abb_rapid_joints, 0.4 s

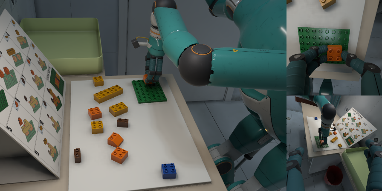R joints -5 60 87 121 -43 88 -145, 291 -392 302, 56 73 -39, 81 -40 42, 126, tips 0 -75 146, 12 74 147, -12 74 147. L joints 118 11 -70 85 -102 97 4, 414 -168 52, 13 1 -99, -6 -100 -2, 26, tips 0 22 145, 12 -21 146, -12 -20 146. Torso joints 356. Base. Camera 695 657 586, -25 -78 -58, -96 26 6
T_ROB_R: MoveAbsJ [-4.7,60.2,87.1,120.6,-43.2,88.3,-144.5], vmax, fine, tool0;
T_ROB_R: g_MoveTo 126.1;
T_ROB_R: Set_thumb [0.0,-74.9,145.6];
T_ROB_R: Set_index [11.5,73.6,146.7];
T_ROB_R: Set_middle [-11.5,73.6,146.7];
T_ROB_L: MoveAbsJ [118.0,10.7,-69.6,84.8,-101.6,97.2,4.2], vmax, fine, tool0;
T_ROB_L: g_MoveTo 25.7;
T_ROB_L: Set_thumb [0.0,22.2,144.9];
T_ROB_L: Set_index [11.5,-21.1,146.5];
T_ROB_L: Set_middle [-11.5,-20.1,146.4];
Set_torso [355.6];
Set_base [0.0,0.0,0.0];

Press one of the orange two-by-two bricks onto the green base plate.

T_ROB_L: MoveAbsJ [117.9,10.2,-69.8,84.2,-102.0,96.7,4.2], vmax, fine, tool0;
T_ROB_L: g_MoveTo 11.2;
T_ROB_L: Set_thumb [0.0,0.5,136.0];
T_ROB_L: Set_index [11.5,-4.6,140.9];
T_ROB_L: Set_middle [-11.5,-1.3,139.5];
